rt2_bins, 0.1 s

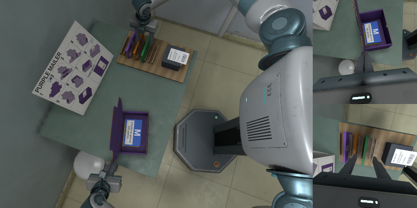R 532 -464 165, 2 0 -100, -97 24 -2, 62. L 625 191 151, 0 -50 -87, -100 1 0, 2. Base. Camera 423 118 1055, 2 -24 -97, -100 -7 -1

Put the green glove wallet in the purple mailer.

0 127 128 128 128 128 128 132 128 128 128 128 128 128 254 128 128 128
